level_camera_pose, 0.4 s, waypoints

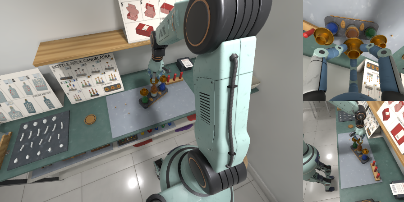R 20 521 516, -7 100 1, -94 -6 -33, 34, tips 0 -25 147, 22 13 147, -22 12 147. Base. Head -20 57. Camera 746, 0 84 54, 100 0 0
R505630379493600501406494467034t500500500i500500500m500500500 B500500500 E500500

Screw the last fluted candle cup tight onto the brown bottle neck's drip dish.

R505630379493600500410494456010t500512497i488493496m511494497
